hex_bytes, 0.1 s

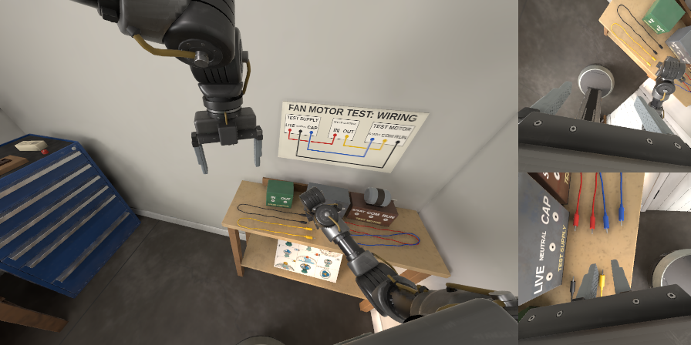R 281 685 442, 40 91 8, 8 5 -100, 24. L -64 245 317, 0 100 0, 98 0 22, 110. Camera 770, 0 65 76, 100 0 0

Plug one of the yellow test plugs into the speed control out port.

7337A583B76476A8E7C7A800800800800800800000
